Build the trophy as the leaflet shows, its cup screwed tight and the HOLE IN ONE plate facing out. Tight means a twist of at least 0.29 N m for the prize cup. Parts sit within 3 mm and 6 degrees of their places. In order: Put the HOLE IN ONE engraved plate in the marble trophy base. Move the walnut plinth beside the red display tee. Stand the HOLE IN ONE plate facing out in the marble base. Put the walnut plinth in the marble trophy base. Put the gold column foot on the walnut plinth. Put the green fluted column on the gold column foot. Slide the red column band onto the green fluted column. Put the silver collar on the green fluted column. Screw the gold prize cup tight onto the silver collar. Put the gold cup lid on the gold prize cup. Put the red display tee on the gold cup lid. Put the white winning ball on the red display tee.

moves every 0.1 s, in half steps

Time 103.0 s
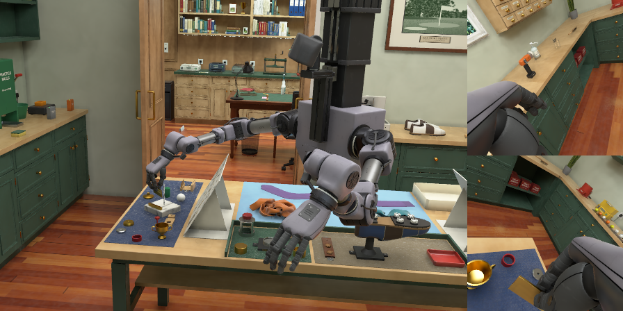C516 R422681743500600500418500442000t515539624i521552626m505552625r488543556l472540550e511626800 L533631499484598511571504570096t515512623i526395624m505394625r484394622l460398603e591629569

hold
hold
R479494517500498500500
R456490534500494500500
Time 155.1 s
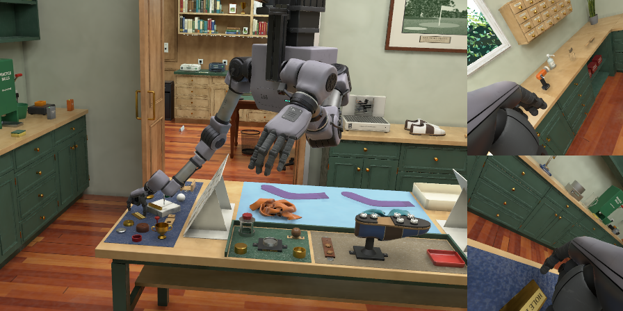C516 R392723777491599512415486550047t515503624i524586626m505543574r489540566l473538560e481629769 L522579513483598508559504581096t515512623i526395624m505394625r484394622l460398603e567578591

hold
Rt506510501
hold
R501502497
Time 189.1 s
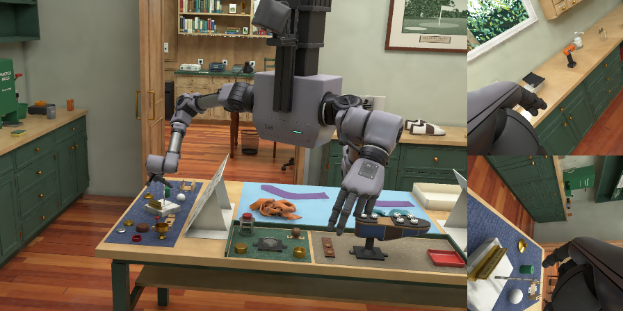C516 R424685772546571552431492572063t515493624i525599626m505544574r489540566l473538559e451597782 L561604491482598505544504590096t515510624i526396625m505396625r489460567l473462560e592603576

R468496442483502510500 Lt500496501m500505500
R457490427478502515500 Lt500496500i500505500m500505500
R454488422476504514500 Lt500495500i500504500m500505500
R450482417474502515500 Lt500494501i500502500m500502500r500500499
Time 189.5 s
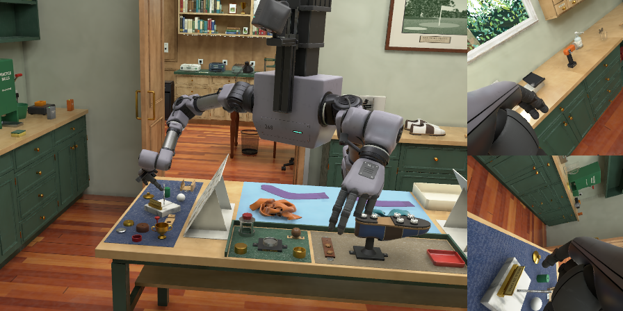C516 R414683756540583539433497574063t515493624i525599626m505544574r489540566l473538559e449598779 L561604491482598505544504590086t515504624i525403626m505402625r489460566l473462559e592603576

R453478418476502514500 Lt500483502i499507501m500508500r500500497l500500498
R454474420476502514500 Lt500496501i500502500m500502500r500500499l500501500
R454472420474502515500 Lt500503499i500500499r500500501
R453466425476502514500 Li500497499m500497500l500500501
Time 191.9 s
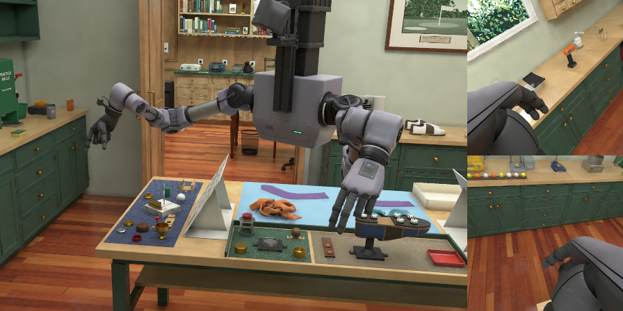C516 R375622683496588453428530562063t515493624i525599626m505544574r489540566l473538559e436609753 L561604491482598505544504590084t515503624i525404625m505404625r489460566l473462559e592603576

hold
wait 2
B500500497
B500499492
B500499487
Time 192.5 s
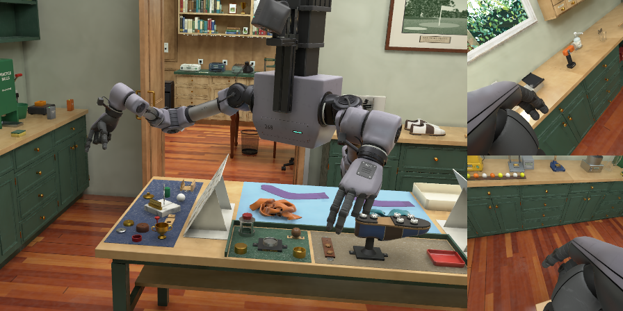C516 R375622685495588453429530563063t515493624i525599626m505544574r489540566l473538559e436609754 L559604491482598505544504590084t515503624i525404625m505404625r489460566l473462559e590603576

B500499482
B500499477
B500499472
B500498467
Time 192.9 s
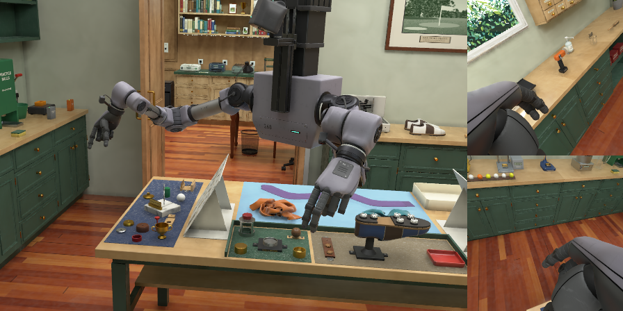C516 R374622697492588453433530568063t515493624i525599626m505544574r489540566l473538559e440609762 L545604492482598506550504586084t515503624i525404625m505404625r489460566l473462559e582603574

B500498463
R500500500 B500498458
B500498454
B500497449
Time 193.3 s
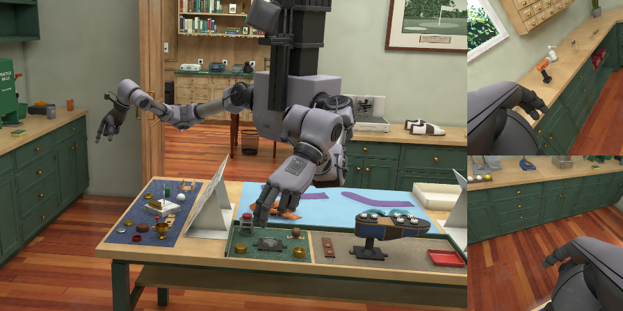C516 R374622720487588454441530575063t515493624i525599626m505544574r489540566l473538559e448609777 L520604496483598508560504580084t515503624i525404625m505404625r489460566l473462559e566603573

B500497444
B500497440
B500496438
B500496434
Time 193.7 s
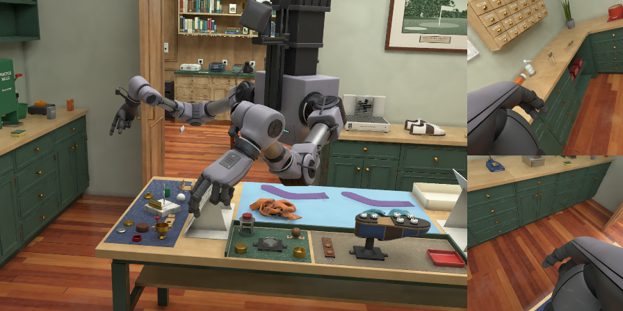C516 R380622753479588457455530584063t515493624i525599626m505544574r489540566l473538559e462609796 L484604507485598511573504568084t515503624i525404625m505404625r489460566l473462559e544603575

B500496430
B500496426
B500496423
B500496422
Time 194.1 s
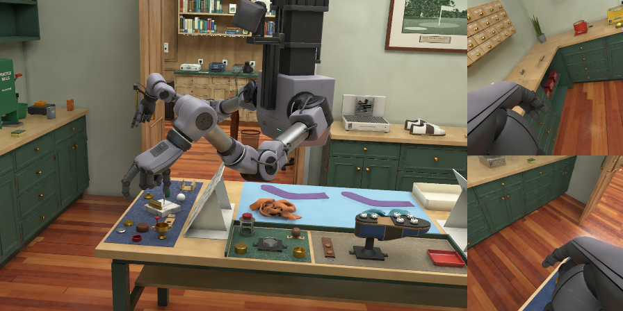C516 R394622791471588463474530592063t515493624i525599626m505544574r489540566l473538559e484609816 L444604528487598514586504551084t515503624i525404625m505404625r489460566l473462559e516603583

B500496419
B500496417
B500496416
B500495415
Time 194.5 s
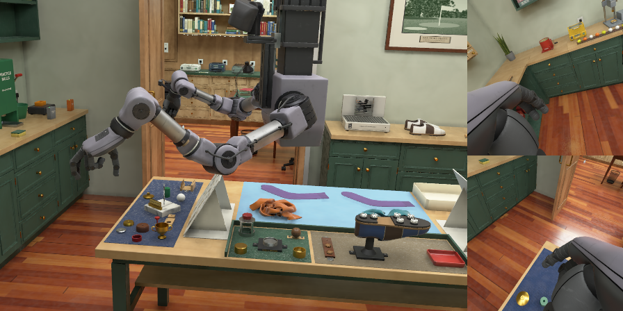C516 R420622829462588471496530595063t515493624i525599626m505544574r489540566l473538559e512609832 L406604562491598517596504529084t515503624i525404625m505404625r489460566l473462559e489603598

B500495411
B500495412
B500496411
B500495410
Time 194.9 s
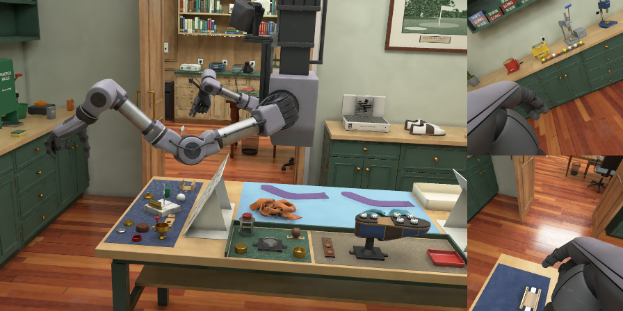C516 R457622863456588481521530593063t515493624i525599626m505544574r489540566l473538559e547609841 L374604608496598518600504503084t515503624i525404625m505404625r489460566l473462559e463603621

B500495410
B500495412
B500496412
B500496412
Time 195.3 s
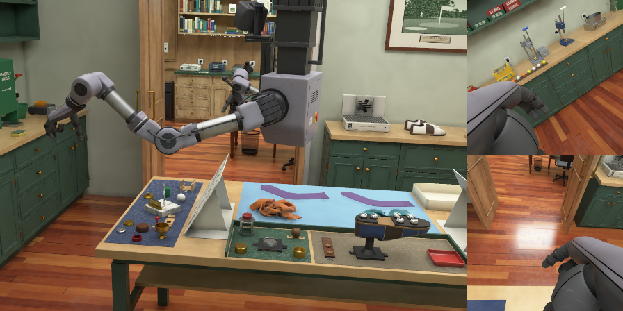C516 R502622885453588493545530584063t515493624i525599626m505544574r489540566l473538559e583609841 L355604661501598519597504477084t515503624i525404625m505404625r489460566l473462559e445603650

B500495412
B500495415
B500495415
B500496417
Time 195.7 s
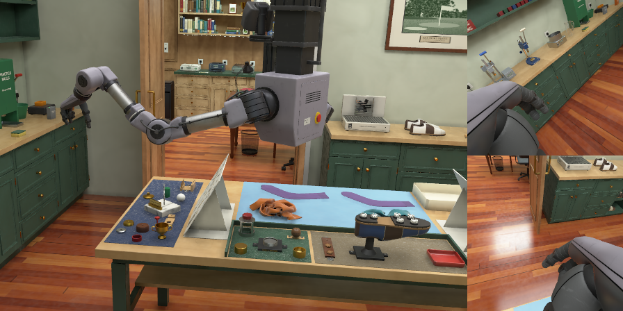C516 R549622895453588505564530570063t515493624i525599626m505544574r489540566l473538559e617609832 L351604715505598518589504454084t515503624i525404625m505404625r489460566l473462559e435603682

B500496421
B500496424
B500496425
B500496429
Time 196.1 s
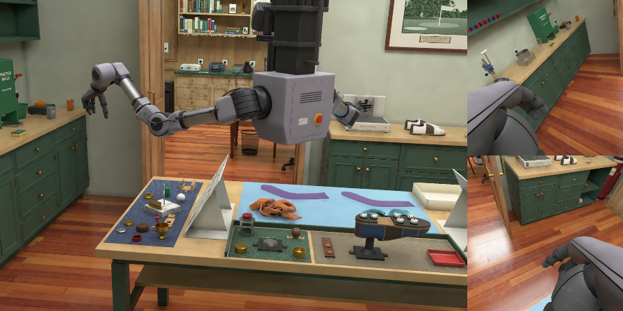C516 R593622894455588516579530554063t515493624i525599626m505544574r489540566l473538559e644609817 L359604763509598516576504435084t515503624i525404625m505404625r489460566l473462559e434603712

B500497433
B500497436
B500497440
B500497445
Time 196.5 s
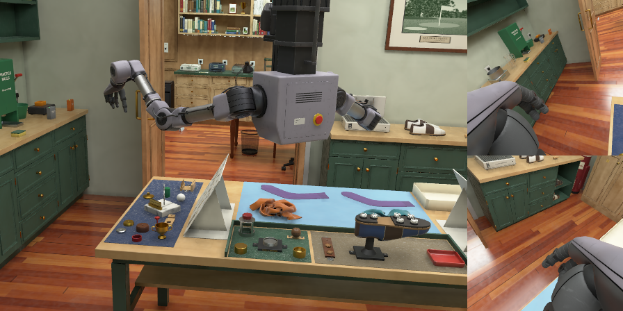C516 R627622885459588524587530538063t515493624i525599626m505544574r489540566l473538559e664609800 L374604800512598514562504422084t515503624i525404625m505404625r489460566l473462559e437603736

B500497447
B500497451
B500498458
B500498462
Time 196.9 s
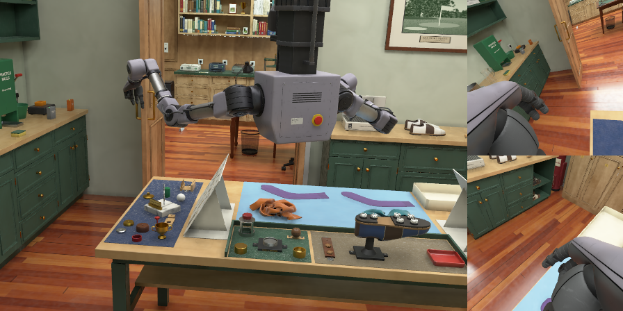C516 R653622874463588530592530525063t515493624i525599626m505544574r489540566l473538559e677609785 L390604827514598513550504414084t515503624i525404625m505404625r489460566l473462559e443603754

B501498467
B501498471
B500499476
B500499480
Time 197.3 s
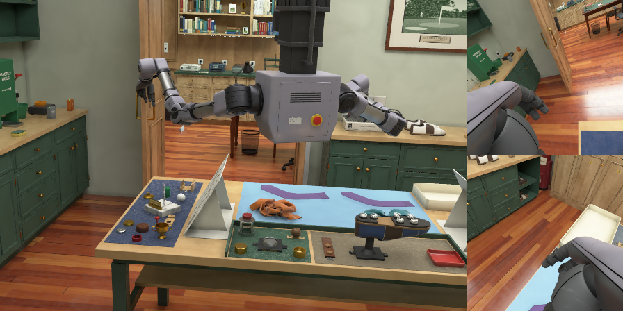C516 R667622866466588533594530517063t515493624i525599626m505544574r489540566l473538559e683609775 L401604842515598511543504410084t515503624i525404625m505404625r489460566l473462559e448603765

B500499486
B500500491
hold
hold
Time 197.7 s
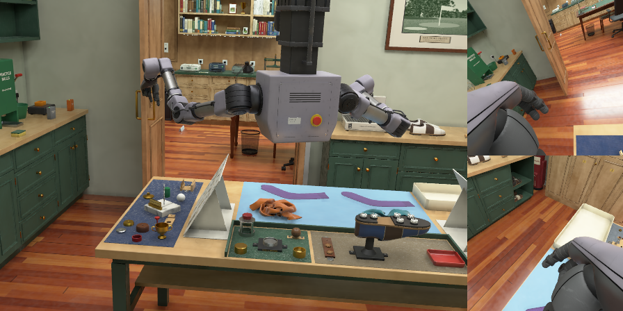C516 R672622863467588534594530514063t515493624i525599626m505544574r489540566l473538559e685609771 L405604847515598511540504408084t515503624i525404625m505404625r489460566l473462559e450603768

hold
hold
hold
L493508477500502500500
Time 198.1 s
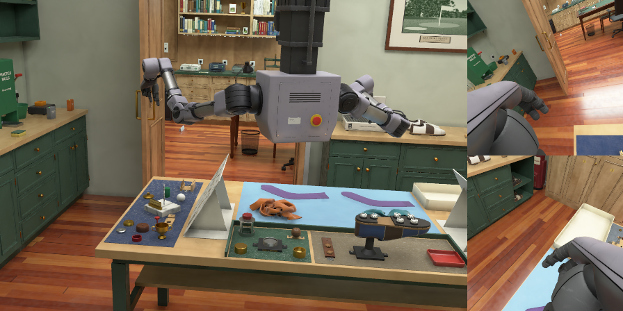C516 R672622863467588534594530514063t515493624i525599626m505544574r489540566l473538559e685609771 L405604846516598511540504408084t515503624i525404625m505404625r489460566l473462559e449603768

L487518453500504500500
L478544429499508498500
L473568415500512496500
L473584409500516496500
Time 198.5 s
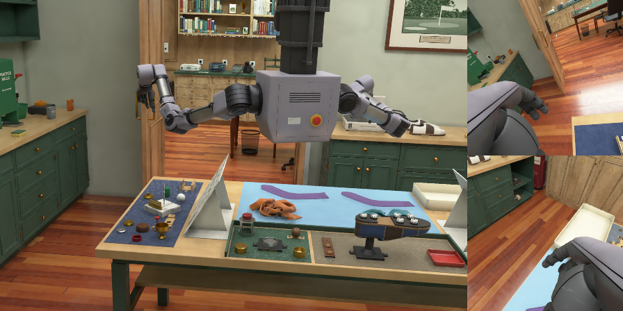C516 R672622863467588534594530514063t515493624i525599626m505544574r489540566l473538559e685609771 L401612833517598510535504406084t515503624i525404625m505404625r489460566l473462559e441612752

L473588409500518496500
L473590409500518496500
L473590409500518496500
L477590409500520496500
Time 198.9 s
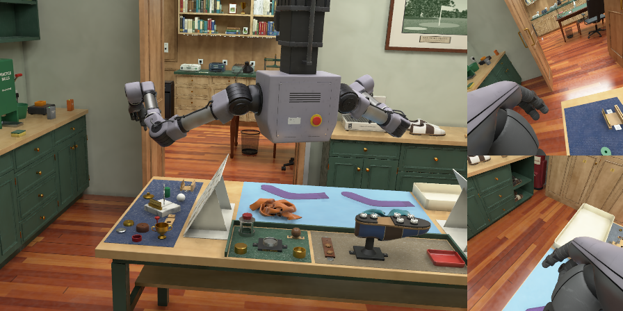C516 R672622863467588534594530514063t515493624i525599626m505544574r489540566l473538559e685609771 L395631814520598507523502403084t515503624i525404625m505404625r489460566l473462559e430615723

L481588412500520496500
L485592407500520496500
L489588410500520496500
L494590408500522496500
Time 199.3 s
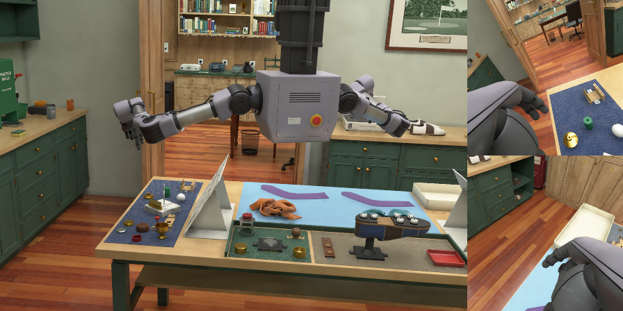C516 R672622863467588534594530514063t515493624i525599626m505544574r489540566l473538559e685609771 L393650796523597504508502400084t515503624i525404625m505404625r489460566l473462559e425605701

L499592408500522496500
L505592407498520496500
L510590409498520496500
L516588411498522496500
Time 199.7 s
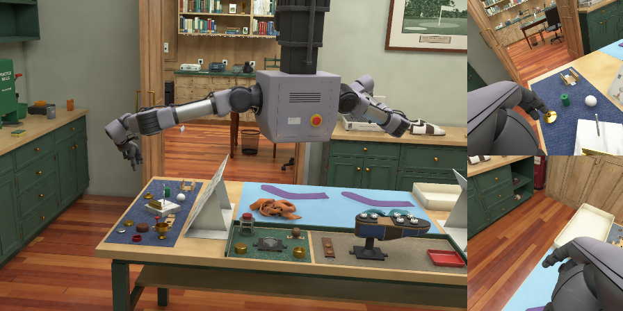C516 R672622863467588534594530514063t515493624i525599626m505544574r489540566l473538559e685609771 L394669776526597500493501400084t515503624i525404625m505404625r489460566l473462559e424597692

L519588414498522496500
L524588414498520496500
L526590410496518497500
L527588412496518497500
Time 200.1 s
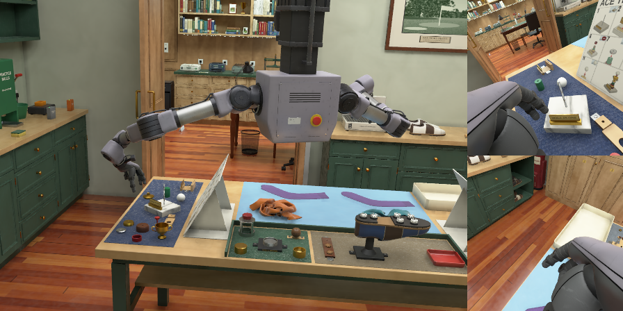C516 R672622863467588534594530514063t515493624i525599626m505544574r489540566l473538559e685609771 L398688757528596495478501402084t515503624i525404625m505404625r489460566l473462559e426602688

L529588416496518497500
L529592416498516496500
L525588422499512498500
L520576440497508499500
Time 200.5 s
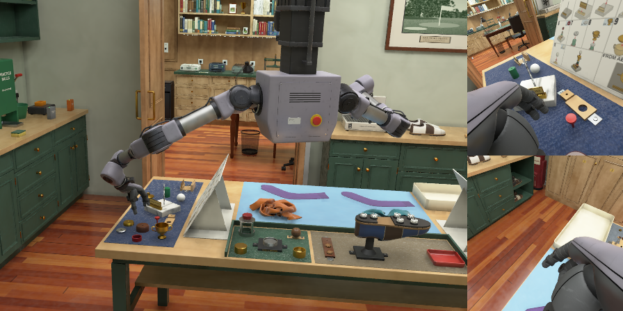C516 R672622863467588534594530514063t515493624i525599626m505544574r489540566l473538559e685609771 L404707740529595491468501405084t515503624i525404625m505404625r489460566l473462559e432614685

L514560460497506499500
L507532481
hold
hold
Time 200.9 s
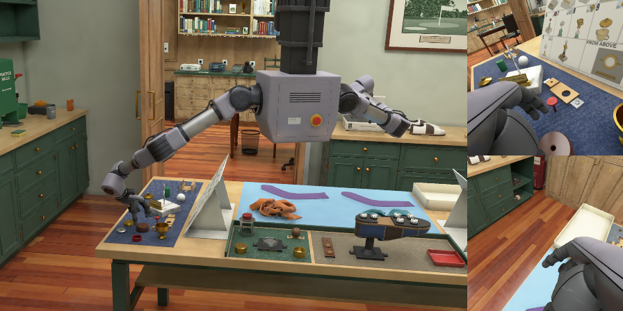C516 R672622863467588534594530514063t515493624i525599626m505544574r489540566l473538559e685609771 L406715734529595489465500406084t515503624i525404625m505404625r489460566l473462559e435620686

hold
L499518498t500497500i500503500m500502500
L499534498t500494500i499506500m500505500
L501542502t500494500i499506500
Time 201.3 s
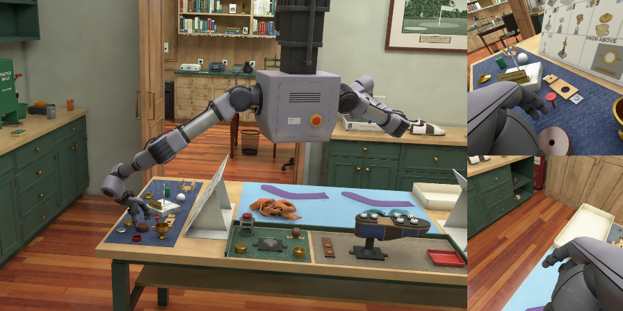C516 R672622863467588534594530514063t515493624i525599626m505544574r489540566l473538559e685609771 L406718734529595489465500406079t515500624i525407625m505405625r489460566l473462559e437624688

L500536500t500494500i499506500m500505500
L500522500t500494500i499506500m500505500
Lt500494500i499506500m500505500
Lt500495500i499506500m500505500
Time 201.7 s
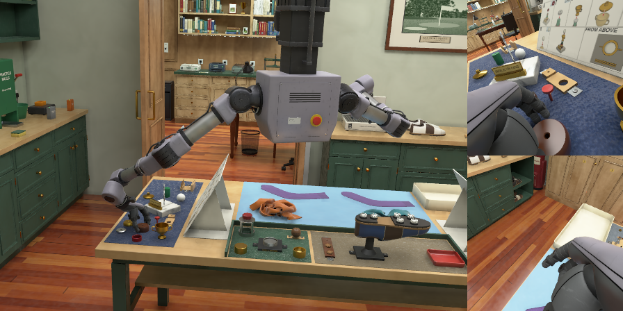C516 R672622863467588534594530514063t515493624i525599626m505544574r489540566l473538559e685609771 L406723734529595489465500406064t515493624i524414625m505412625r489460566l473462559e439628694

Lt500495500i499506500m500505500
Lt500495500i499505500m500505500
Lt500496500i500505500m500505500
Lt500501500i500501500m500505500
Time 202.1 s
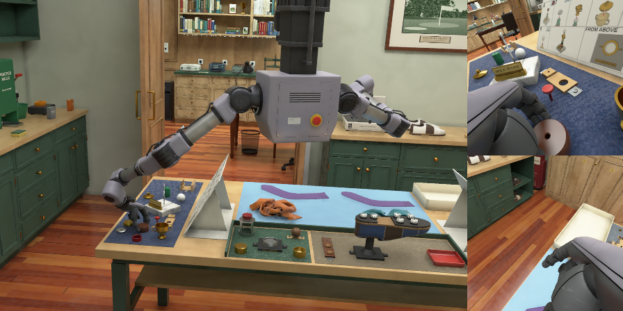C516 R672622863467588534594530514063t515493624i525599626m505544574r489540566l473538559e685609771 L406723734529595489465500406054t515488624i524420625m505418625r489460566l473462559e439628693

Lm500505500
Li500499500m500502500
Lt500492500i500503500r500500499
Lt500484499i500506500m500504499r500500497l500500498
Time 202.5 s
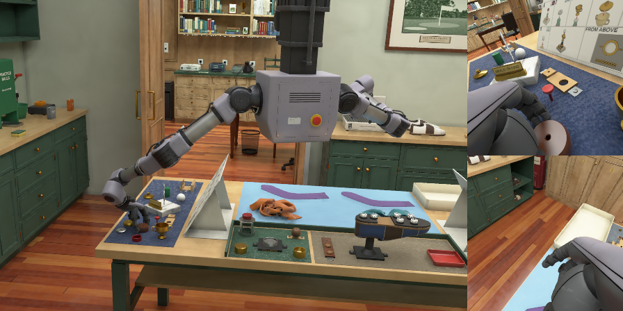C516 R672622863467588534594530514063t515493624i525599626m505544574r489540566l473538559e685609771 L406723734529595489465500406054t515490624i523420625m505420625r489460566l473462559e439628693

Lt501480498i499509499m500507498
Lm500508498r500500497l500500497
Lt502482498i499510499m500510498r500500497
L500494500l500500498
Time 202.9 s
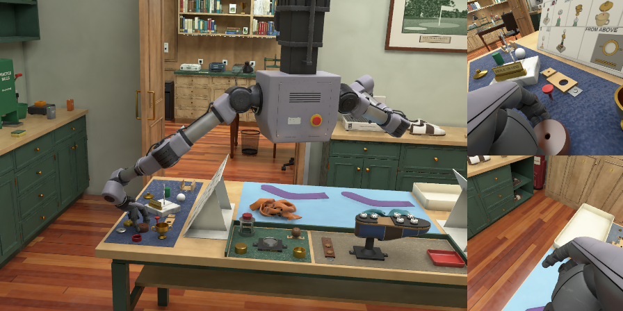C516 R672622863467588534594530514063t515493624i525599626m505544574r489540566l473538559e685609771 L406723734529595489465500406051t515487624i523421625m505420625r489460562l473462556e439628693

L501486502r500500497l500500498
L501466506r500500497l500500498
L503448521501498502500
L510430544500494500500r500499497l500499498
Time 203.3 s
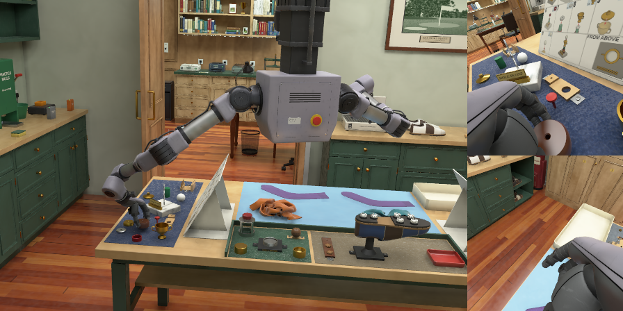C516 R672622863467588534594530514063t515493624i525599626m505544574r489540566l473538559e685609771 L406716736528595489466500406051t515487625i523421625m505421625r489460559l473462554e436622687

L519424568500490500500
L526426587502486499500
L528434593501486497500t502481497r500499499l500499498
L529438599501486497500
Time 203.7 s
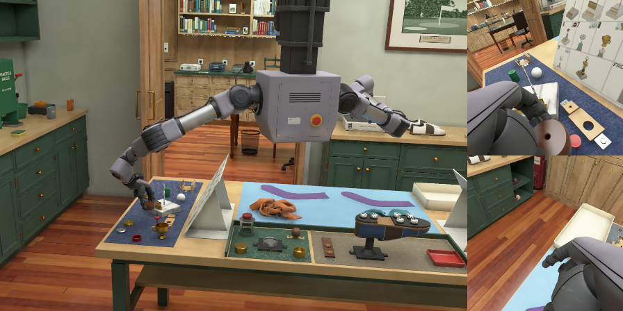C516 R672622863467588534594530514063t515493624i525599626m505544574r489540566l473538559e685609771 L411701753530595491474499404051t515487625i523421625m505421625r488459556l473461552e430610683

L528440602500484500500
L529440604501484502500
L528446602502486499500
L530452605502486499500
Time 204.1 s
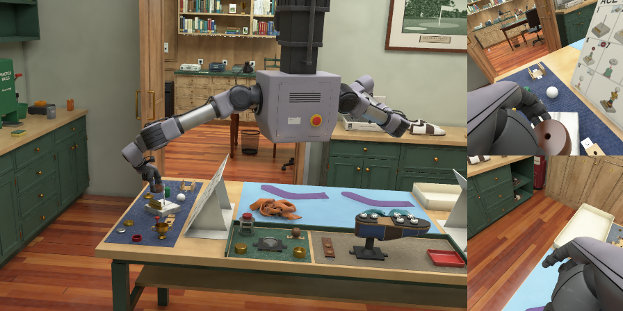C516 R672622863467588534594530514063t515493624i525599626m505544574r489540566l473538559e685609771 L417689774530595494484499401051t515487625i523421625m505421625r488458556l472461551e430611687

L529462604502488499500
L523484582500492500500
L515508555500496500500
L508514527
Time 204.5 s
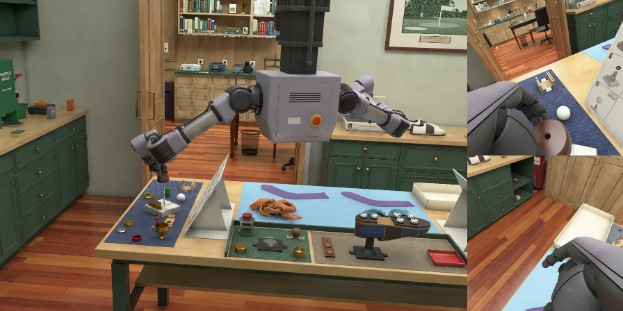C516 R672622863467588534594530514063t515493624i525599626m505544574r489540566l473538559e685609771 L422685791531595496490499401051t515487625i523421625m505421625r488458556l472461551e437626697

hold
L497500499501498502500
L499500498
hold
